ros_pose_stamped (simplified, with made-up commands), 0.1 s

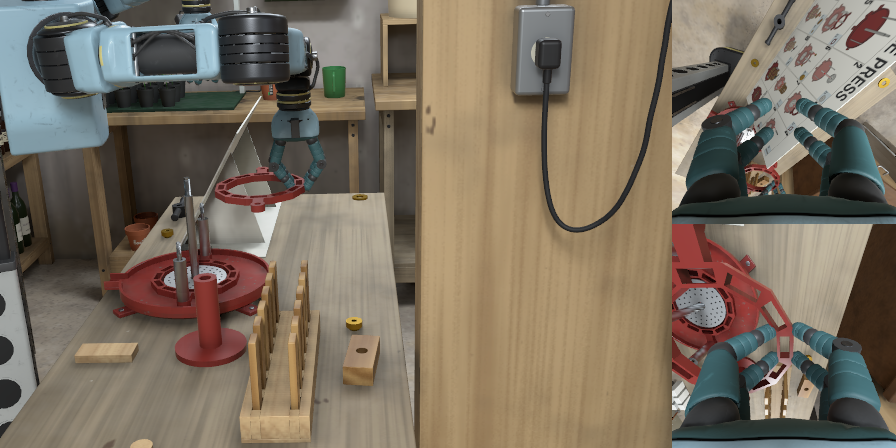R 435 -137 208, 1 0 -100, 94 -33 1, 13, tips 17 -15 130, 19 15 130, -19 15 130, -19 -13 130. L 362 260 351, 0 0 -100, 96 27 0, 24, tips 19 20 131, 19 -20 131, -19 -20 131, -19 20 131. Base. Camera -3 -1418 596, 35 88 -33, 93 -38 -3
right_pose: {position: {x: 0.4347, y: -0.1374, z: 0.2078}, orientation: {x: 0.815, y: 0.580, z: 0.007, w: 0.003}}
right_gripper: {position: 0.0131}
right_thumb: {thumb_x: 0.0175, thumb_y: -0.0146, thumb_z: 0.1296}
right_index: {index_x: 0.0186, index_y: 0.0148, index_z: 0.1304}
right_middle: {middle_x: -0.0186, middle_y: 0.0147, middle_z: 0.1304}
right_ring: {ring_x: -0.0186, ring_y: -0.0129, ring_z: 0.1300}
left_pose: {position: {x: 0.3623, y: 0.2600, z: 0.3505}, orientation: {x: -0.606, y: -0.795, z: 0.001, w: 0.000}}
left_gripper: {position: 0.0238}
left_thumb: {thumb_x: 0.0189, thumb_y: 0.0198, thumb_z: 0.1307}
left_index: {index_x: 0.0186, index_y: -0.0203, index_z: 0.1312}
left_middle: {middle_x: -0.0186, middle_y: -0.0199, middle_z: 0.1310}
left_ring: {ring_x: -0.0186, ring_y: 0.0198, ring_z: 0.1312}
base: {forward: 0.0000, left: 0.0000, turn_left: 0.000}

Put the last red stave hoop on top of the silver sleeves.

right_pose: {position: {x: 0.3913, y: -0.1229, z: 0.2494}, orientation: {x: 0.822, y: 0.569, z: 0.003, w: 0.000}}
right_gripper: {position: 0.0000}
right_thumb: {thumb_x: 0.0182, thumb_y: 0.0155, thumb_z: 0.1112}
right_index: {index_x: 0.0186, index_y: -0.0295, index_z: 0.0957}
right_middle: {middle_x: -0.0186, middle_y: -0.0287, middle_z: 0.0966}
right_ring: {ring_x: -0.0186, ring_y: 0.0292, ring_z: 0.0964}
left_pose: {position: {x: 0.3621, y: 0.2600, z: 0.3505}, orientation: {x: -0.606, y: -0.795, z: 0.000, w: 0.000}}
left_gripper: {position: 0.0243}
left_thumb: {thumb_x: 0.0189, thumb_y: 0.0198, thumb_z: 0.1306}
left_index: {index_x: 0.0186, index_y: -0.0203, index_z: 0.1317}
left_middle: {middle_x: -0.0186, middle_y: -0.0198, middle_z: 0.1310}
left_ring: {ring_x: -0.0186, ring_y: 0.0199, ring_z: 0.1312}
base: {forward: 0.0002, left: -0.0002, turn_left: 0.000}
